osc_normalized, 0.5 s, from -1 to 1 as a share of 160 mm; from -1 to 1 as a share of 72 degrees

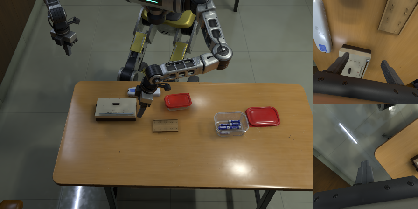R 379 -310 677, 0 0 -100, 11 99 0, 0. L 509 107 604, 11 -29 -95, 93 36 0, 84. Base. Camera 1350 530 1755, -59 -24 -77, -36 93 -1

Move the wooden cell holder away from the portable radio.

[0.000, 0.000, 0.000, 0.000, 0.000, 0.000, 0.99, 0.006, 0.649, -0.083, -0.216, -0.085, 0.008, -0.53, 0.000, 0.000, 0.000]
